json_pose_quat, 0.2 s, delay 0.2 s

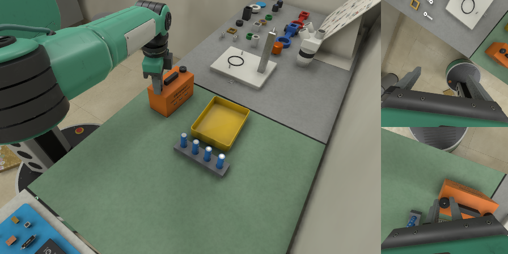R 499 17 107, -1 -1 -100, -9 100 -1, 24. L 478 404 304, 0 0 -100, 0 -100 0, 110. Camera 686 -494 582, -10 62 -78, 98 19 3
{"right": {"position": [0.499, 0.017, 0.107], "rotation": [0.003, 0.047, -0.999, 0.003], "gripper": 0.024}, "left": {"position": [0.478, 0.404, 0.304], "rotation": [0.002, 1.000, 0.000, -0.001], "gripper": 0.110}}

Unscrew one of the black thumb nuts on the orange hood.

{"right": {"position": [0.499, 0.017, 0.108], "rotation": [0.002, 0.404, -0.915, 0.001], "gripper": 0.039}, "left": {"position": [0.479, 0.404, 0.304]}}
